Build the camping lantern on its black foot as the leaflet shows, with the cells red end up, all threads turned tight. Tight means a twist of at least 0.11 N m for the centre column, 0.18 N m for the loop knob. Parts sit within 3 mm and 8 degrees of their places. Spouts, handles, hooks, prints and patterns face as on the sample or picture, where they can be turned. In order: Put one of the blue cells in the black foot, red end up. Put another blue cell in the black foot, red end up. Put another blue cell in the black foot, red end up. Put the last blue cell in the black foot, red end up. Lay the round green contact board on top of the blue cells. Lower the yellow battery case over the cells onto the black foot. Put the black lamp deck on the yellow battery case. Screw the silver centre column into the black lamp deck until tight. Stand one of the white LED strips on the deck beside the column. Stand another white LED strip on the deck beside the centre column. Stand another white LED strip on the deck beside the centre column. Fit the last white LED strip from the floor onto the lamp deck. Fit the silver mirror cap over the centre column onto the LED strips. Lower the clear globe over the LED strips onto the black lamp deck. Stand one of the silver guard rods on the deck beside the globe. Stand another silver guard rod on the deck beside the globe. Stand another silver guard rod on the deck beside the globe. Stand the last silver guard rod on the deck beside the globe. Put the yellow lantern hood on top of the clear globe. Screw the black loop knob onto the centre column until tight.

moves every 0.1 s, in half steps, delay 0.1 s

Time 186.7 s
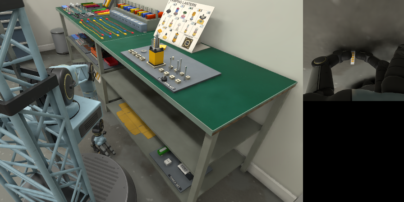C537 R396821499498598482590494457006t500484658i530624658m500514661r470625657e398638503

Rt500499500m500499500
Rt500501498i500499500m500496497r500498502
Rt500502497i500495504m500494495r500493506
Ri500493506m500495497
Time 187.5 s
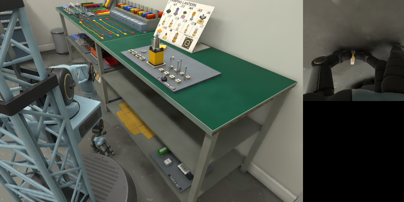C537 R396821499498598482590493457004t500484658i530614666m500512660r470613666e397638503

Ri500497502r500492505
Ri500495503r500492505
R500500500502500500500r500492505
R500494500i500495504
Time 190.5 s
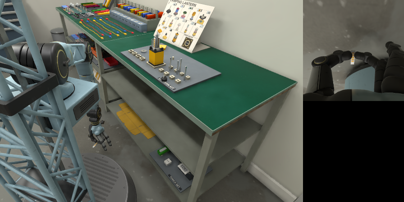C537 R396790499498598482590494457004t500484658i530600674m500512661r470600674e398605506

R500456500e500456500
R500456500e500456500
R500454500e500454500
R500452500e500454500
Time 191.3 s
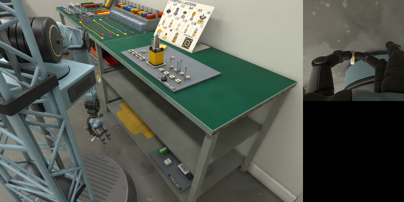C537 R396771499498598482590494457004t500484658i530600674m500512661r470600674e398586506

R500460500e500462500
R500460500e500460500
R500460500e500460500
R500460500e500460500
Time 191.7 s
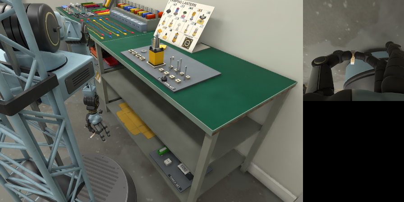C537 R396762499498598482590494457004t500484658i530600674m500512661r470600674e398578506

R500460500e500460500
R500462500e500464498
R500470500e498470496
R502480500e498480496
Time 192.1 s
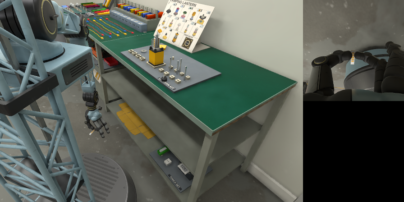C537 R396755499498598482590494457004t500484658i530600674m500512661r470600674e398570505

R502490498e500490498
Re500496500
hold
hold
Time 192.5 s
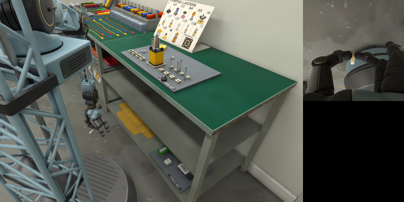C537 R396753499498598482590494457004t500484658i530600674m500512661r470600674e398569505

R498480502
R498458502498500500500
R496428504
R496404504496498502500
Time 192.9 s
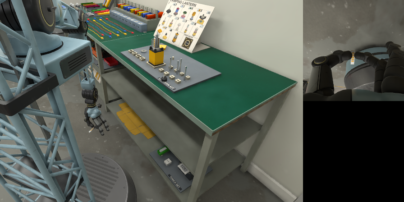C537 R396747499498598482590494457004t500484658i530600674m500512661r470600674e397561507

R493382505496496502500
R491372505494496501500
R489366507494496501500e503370514
R491364507496496502500e505368507
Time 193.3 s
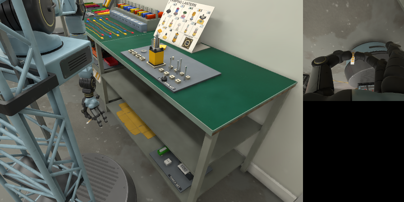C537 R394723500498598480591493459004t500484658i530600674m500512661r470600674e397536511

R495364506496494504500e500366498
R493362507496494504500e493368491
R493368505494494501500e491376485
R493364509496494502500e492368477
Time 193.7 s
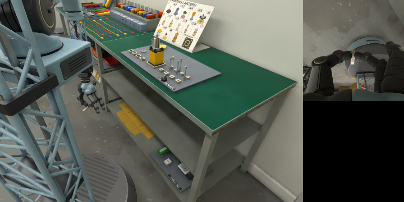C537 R393695501497598478593494463004t500484658i530600674m500512661r470600674e397509510

R497368506496492502500e493372469
R499366506496492502500e494372461
R501364506498490500500e494374455
R503364506498490500500
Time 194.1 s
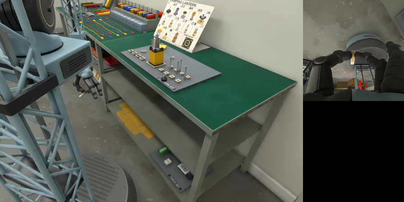C537 R392668503498597477595495468004t500484658i530600674m500512661r470600674e396482502

R507366507498490500500
R509366507498488500500
R512366505500488500500
R516366506502488500500
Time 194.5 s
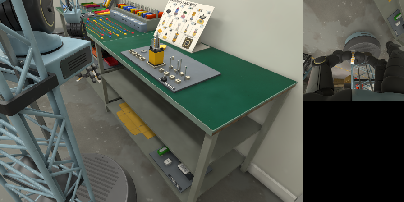C537 R394640504500597477597495475004t500484658i530600674m500512661r470600674e395457489

R524366504502486500500
R528366505502486500500e523398410
R532368503504484500500
R540372500508484501500
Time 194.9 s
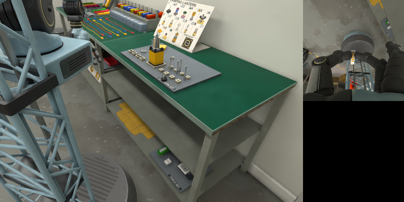C537 R398613505501598480599496484004t500484658i530600674m500512661r470600674e400436470

R546376499510484499500
R553380497510484499500
R561386496512482499500
R569390493516480500500
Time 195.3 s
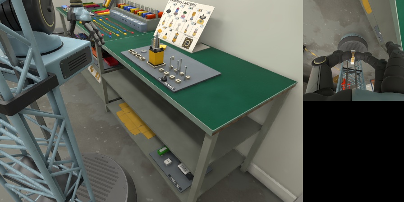C537 R408588505503599489600497496004t500484658i530600674m500512661r470600674e406419447

R580396488520480502500
R590402485522480502500
R594418481524480502500
R595430479526480503500
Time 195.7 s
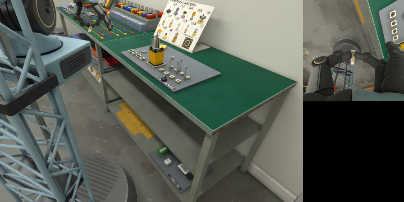C537 R425567503502600504599498510004t500484658i530600674m500512661r470600674e414409422

R589444479526484505500
R580460482524486504500
R572472483522488504500
R566476485520488504500
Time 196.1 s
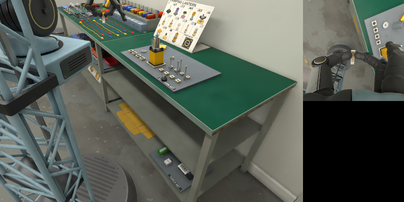C537 R442556499497597522598498521004t500484658i530600674m500512661r470600674e417405407

R564480482520490504500
R562486482520490506500
R560490484520492506500
R560490484520492506500
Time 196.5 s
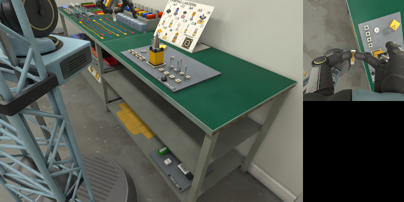C537 R455552496491593535596499528004t500484658i530600674m500512661r470600674e419405403

R560492482521490506500
R562496482523490506500
R566502481523492506500
R566504481523492508500
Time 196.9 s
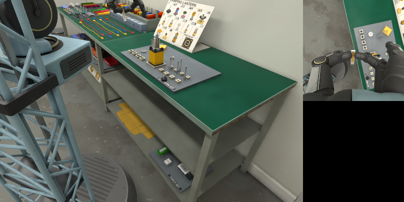C537 R468551493484586548594499534004t500484658i530600674m500512661r470600674e425406405

R570504479525490511500
R577510478531490511500
R585518474535490514500
R585522474535490514500
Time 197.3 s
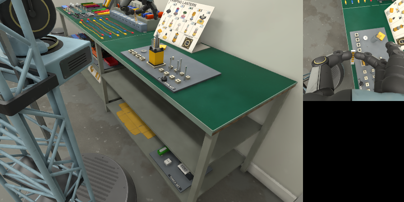C537 R483552489474574562592499540004t500484658i530600674m500512661r470600674e442410413

R579526478533490515500
R568528481533492515500
R564532482531492515500
R558536486530494517500
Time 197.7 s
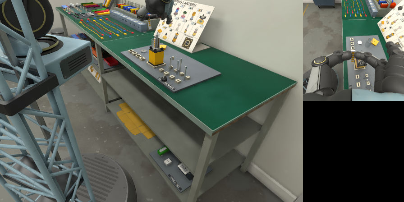C537 R499557485463555575589498545004t500484658i530600674m500512661r470600674e467422420

R551542491530494517500
R547546495530494517500
R538550502529494515500
R527558511527496515500
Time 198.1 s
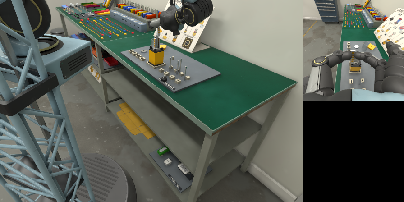C537 R509565483454533582587499549004t500484658i530600674m500512661r470600674e492441423

R512558521521496512500
R497548526513498509500
R489534527
R486524523
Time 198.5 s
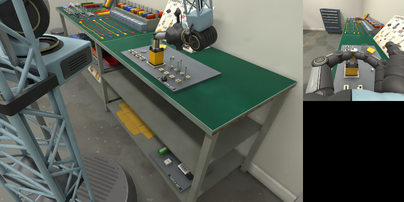C537 R511575488450519584586499551004t500484658i530600674m500512661r470600674e504455425

R490514515
R495506506
hold
hold
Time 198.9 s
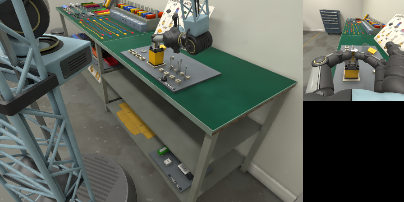C537 R510578490450519584586499551004t500484658i530600674m500512661r470600674e504456426

hold
R496506504502500500500
R493512509
R493516511
R495514510
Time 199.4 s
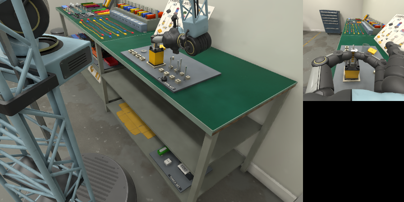C537 R509579491450518585586499551004t500484658i530600674m500512661r470600674e505458427

R495508506
hold
hold
hold
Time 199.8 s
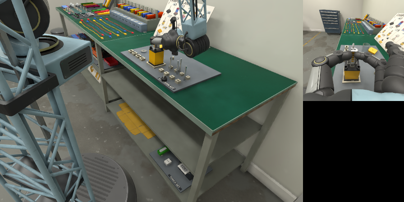C537 R508581492450518585586499551004t500484658i530600674m500512661r470600674e506459428

R500502500
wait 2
R500500500
R500504500
R500508500
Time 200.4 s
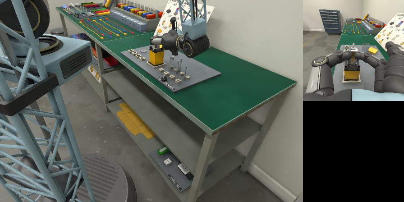C537 R508581492450518585586499551004t500484658i530600674m500512661r470600674e506459428

R500508500
R500508498
hold
R500502500
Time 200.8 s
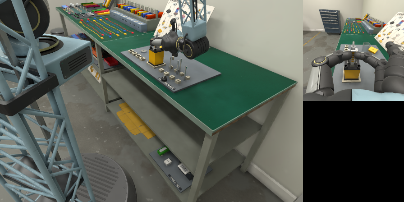C537 R508583492450518585586499551004t500484658i530600674m500512661r470600674e507460428

hold
hold
Rt500505497i500501500m500493496r500501500
Rt500507496m500489494
R500504500t500509495i500499501m500486492r500499501
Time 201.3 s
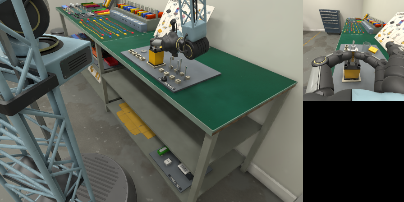C537 R508583492450518585586499551004t500484658i530601674m500512661r470601674e507460428

R500508500i500496502r500496502
R500512500
R500514500i500497501
Ri500497501r500497501
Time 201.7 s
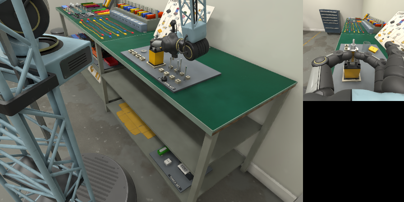C537 R508585492450518585586499551004t500484658i530597675m500512661r470597675e508462428

hold
R500500500
R500498500
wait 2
Rt500513492i500501499m500480487r500502499
Rt500517489m500474482r500501499
hold
Rt500518488i500500501m500473481r500499500
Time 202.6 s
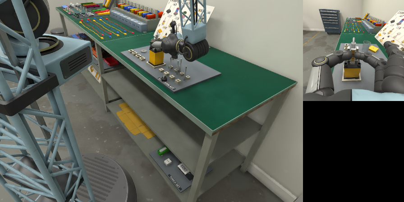C537 R508585492450518585586499551004t500485659i530596675m500512661r470595675e508462428

Ri500499501r500499501
hold
R500502500502498500500
R500506500502498502500
R500510500502496502500
R500512502
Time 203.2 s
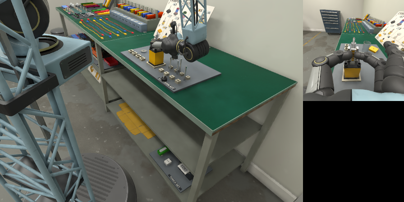C537 R508585492449517584585499552004t500485659i530595676m500512661r470595676e509464428

R500508502500498500500
hold
hold
R500502500
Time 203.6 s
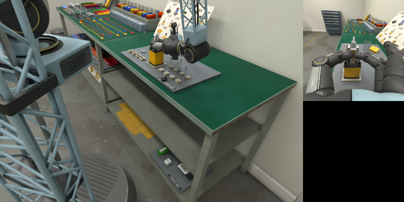C537 R508586492448517584585499553004t500485659i530595676m500512661r470595676e509464429

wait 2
Rt500509495m500485492
Rt500499500m500499500
Rm500501500
Rt500499500
Rt500498500m500502500
Ri500504498m500503500r500504498
Rt500495500i500515492m500505500r500515492
